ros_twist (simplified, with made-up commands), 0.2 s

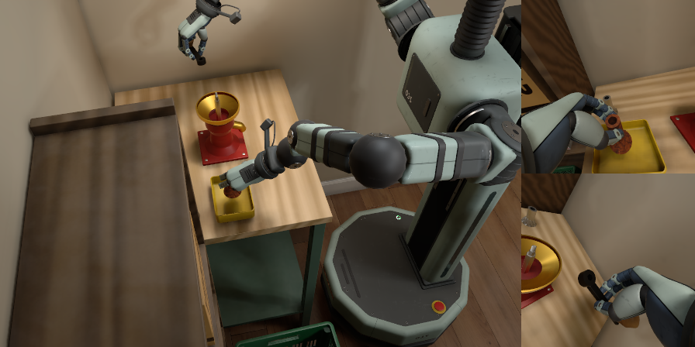R 603 -337 1037, 0 0 -100, 98 21 0, 9, tips 13 28 104, 20 49 105, 5 49 105, -8 36 47. L 568 -3 911, 21 -53 -83, -93 -36 0, 17, tips 14 -24 104, 20 -54 105, 6 -55 105, -9 -36 47. Base. Camera 623 716 1833, -11 -61 -78, -98 20 -2

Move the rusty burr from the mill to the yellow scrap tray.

right_twist: {linear: {x: 0.000, y: 0.000, z: 0.000}, angular: {x: 0.00, y: 0.00, z: 0.00}}
right_gripper: {position: 0.000}
right_thumb: {thumb_x: 0.000, thumb_y: 0.000, thumb_z: 0.000}
right_index: {index_x: 0.000, index_y: 0.000, index_z: 0.000}
right_middle: {middle_x: 0.000, middle_y: 0.000, middle_z: 0.000}
right_ring: {ring_x: 0.000, ring_y: 0.000, ring_z: 0.000}
left_twist: {linear: {x: 0.000, y: 0.000, z: 0.000}, angular: {x: 0.00, y: 0.00, z: 0.00}}
left_gripper: {position: 0.003}
left_thumb: {thumb_x: 0.000, thumb_y: 0.000, thumb_z: 0.000}
left_index: {index_x: 0.000, index_y: 0.000, index_z: 0.000}
left_middle: {middle_x: 0.000, middle_y: 0.000, middle_z: 0.000}
left_ring: {ring_x: 0.000, ring_y: 0.000, ring_z: 0.000}
cmd_vel: {linear: {x: 0.000, y: 0.000}, angular: {z: 0.00}}
